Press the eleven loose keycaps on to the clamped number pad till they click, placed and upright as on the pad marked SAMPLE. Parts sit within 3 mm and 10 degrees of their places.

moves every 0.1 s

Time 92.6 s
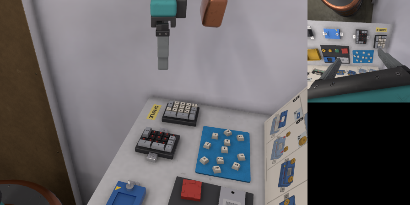C534 R502569396500600500502500600110

R499499500
R503503500
R510510500
R521520500
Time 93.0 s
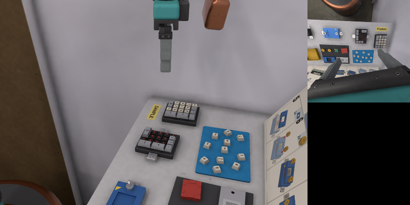C534 R505571397500600500502500600110

R530530500
R538538501
R544544501
R547547501
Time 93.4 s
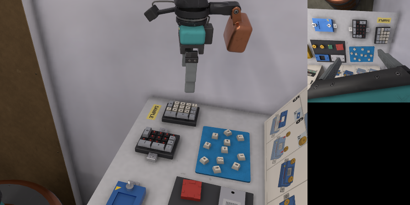C534 R519585397499600500502500600110

R549549500
R549548500
R549548500
R546545501
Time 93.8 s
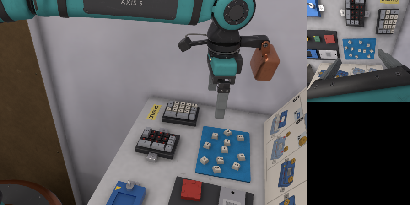C534 R537603398499600500502500600110

R541542501
R533533501
R525525500
R516514500
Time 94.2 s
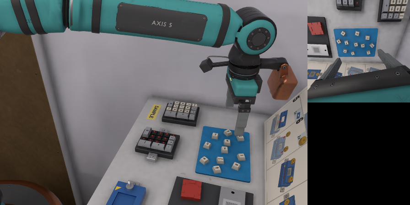C534 R549615398499600500502500600110

R507506499
hold
hold
R499499500
hold
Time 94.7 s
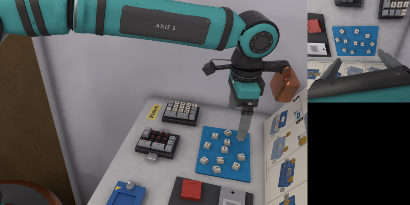C534 R550616398500600500502500600110

hold
R499498500
R498497500
hold
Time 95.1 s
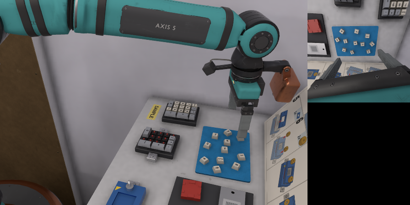C534 R550616398500600500502500600110

hold
hold
R498500498500500499460
R495503494500501497460
R491506489500501495460
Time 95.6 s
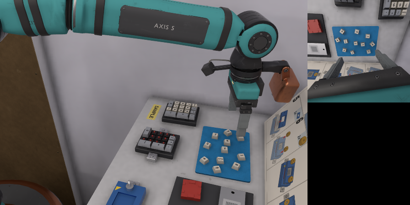C534 R549616398501600500502500600085

R485510482500502491460
R480514476499503489460
R478517474499503487477
R480519475499503488500
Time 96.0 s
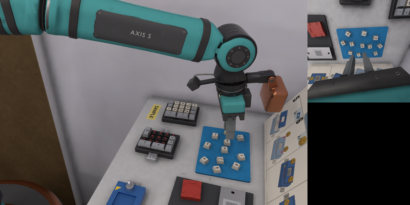C534 R544621390513599499505500600023

R486519483499502492500
R492517491499501495500
R497511497
hold
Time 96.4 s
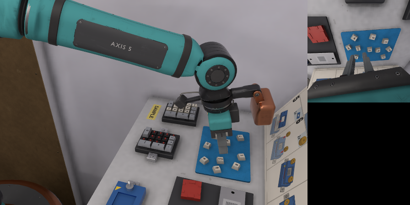C534 R540628386521598498507500600023

hold
hold
R502507500
R505516500
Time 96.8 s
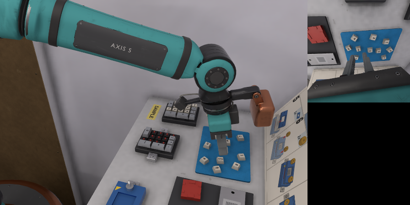C534 R541629386521598498507500600023

R506523500
R504522500
R501515500
R500510500
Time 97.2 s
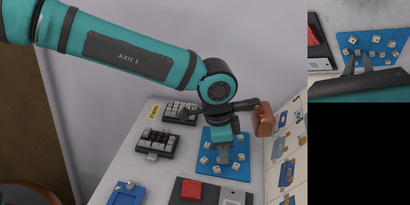C534 R542637386521598498507500600023

hold
hold
hold
R499499499501500500496
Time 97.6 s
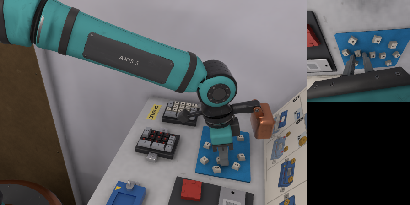C534 R542638386521598498507500600023

hold
R499499499500500500496
hold
R499499500500500500496
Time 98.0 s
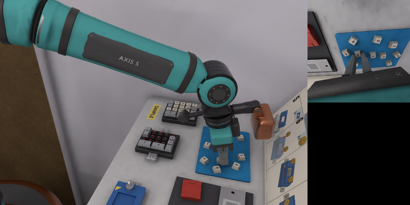C534 R542638386521598499507500600016

hold
R499497500
R499495500
R499490500
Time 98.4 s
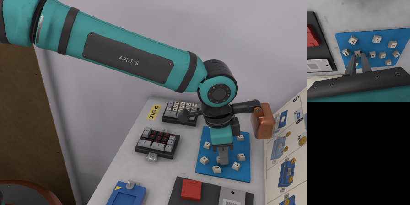C534 R542637386521598499507500600016

R499485500
R499480500
R499479500
R500482500
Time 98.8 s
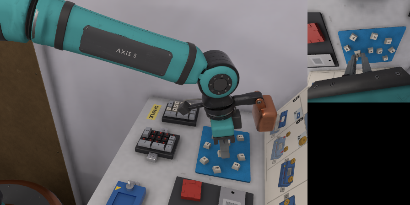C534 R542631386521598499507500600016

R499489500
hold
hold
hold
R496491503500495500500
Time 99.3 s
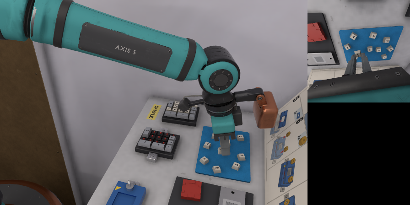C534 R542629386521598499507500600016

R491484507500489500500
R484480512500480500500
R477482517500473500500
R472487521500466500500
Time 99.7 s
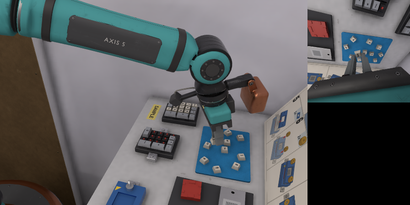C534 R536623390520598504481500598016

R468490524500461500500
R467493525501459500500
R466493525501459500500
R466493525501459501500
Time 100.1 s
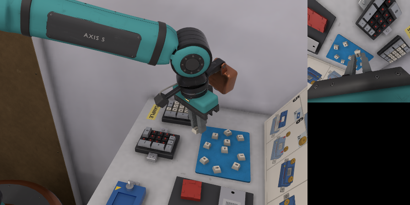C534 R525621399517598513435501576016

R466491524500459501500
R468493522500462501500
R471495520501467500500
R478503515501475500500
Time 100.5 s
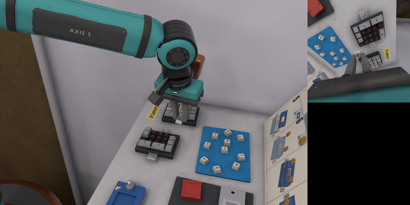C534 R514619407509598519408501540016

R485510510501483501500
R493510504
hold
hold
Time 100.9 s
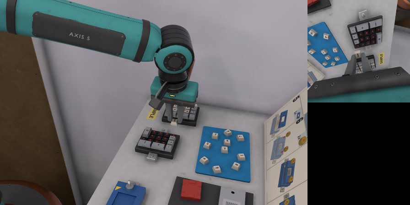C534 R511622408506598520405500530016

hold
R499505500
R498512501
R498517501
R498518500500499500500
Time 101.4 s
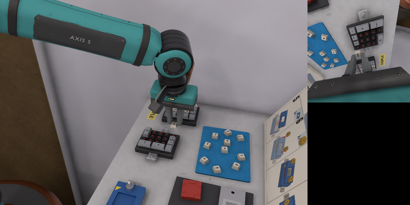C534 R511626408506598520405500530016

R499517500
R499516500
R499513500
R499508500
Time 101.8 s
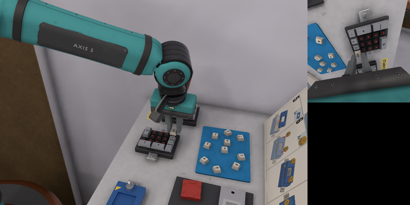C534 R511632409506598520404499529016

R499504500
R499503500
R499503499
R499503499
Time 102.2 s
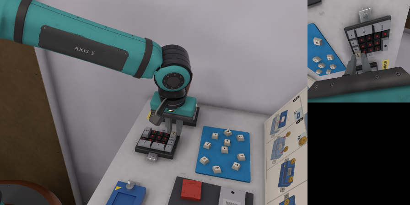C534 R511634409506598520404500529016

hold
hold
R499500500499500500515
R499497500499500500507
R501488499
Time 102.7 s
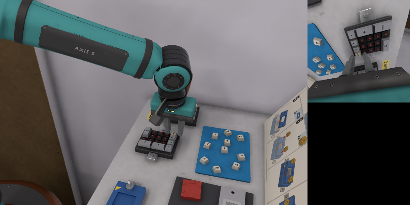C534 R511634408506598520404500529026

R505477498
R521469496500498500500
R539469494500495500500
R558478491500493500500
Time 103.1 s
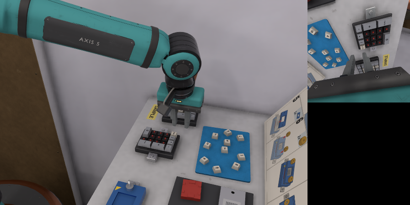C534 R517625408506598520404500527023

R568489488500492500500
R569499488500492500500
R561506490500493500500
R543512493500495499500
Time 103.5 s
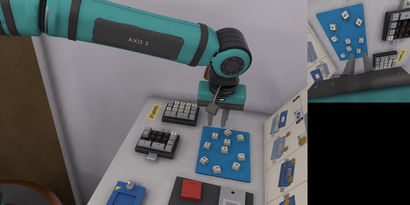C534 R541623404503598520402499518023

R525516495500497499500
R509513498
R502506499
hold
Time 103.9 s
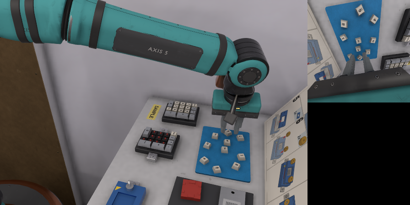C534 R548628403503598520401500515023

hold
hold
R500508503
R500516505
R500522506
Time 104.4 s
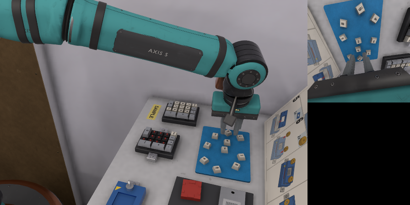C534 R548631404503598520401500515023

R500521504
R500516502
R499510501
R499504500
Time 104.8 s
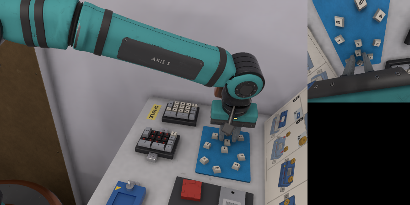C534 R548637405503598520401500515023

hold
hold
R499498500500500500496
hold
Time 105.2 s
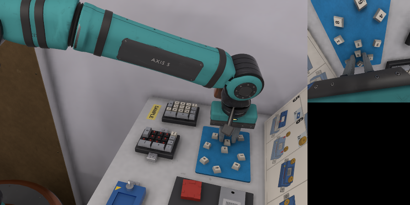C534 R548638405503598520401500515019

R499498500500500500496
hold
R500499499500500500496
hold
